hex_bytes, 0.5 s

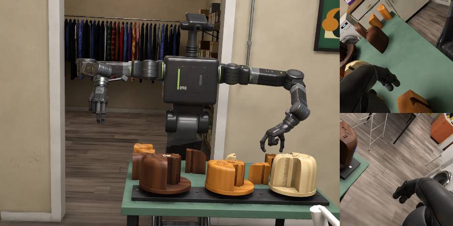R -278 360 1592, 0 100 0, 5 0 -100, 70, tips 15 4 125, 24 89 126, 7 89 125, -9 40 66, -22 39 60. L 519 503 1735, 0 100 0, 100 0 2, 66, tips 15 -6 125, 24 -87 126, 6 -88 125, -10 -40 66, -21 -39 60. Base. Camera 623, 1 20 98, 100 -5 0

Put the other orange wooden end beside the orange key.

80080080080080080045E8008008008008008008008008008008008008008008008127F69EA8008008006837FF7BC800800836800800845800800800800800800800800800800
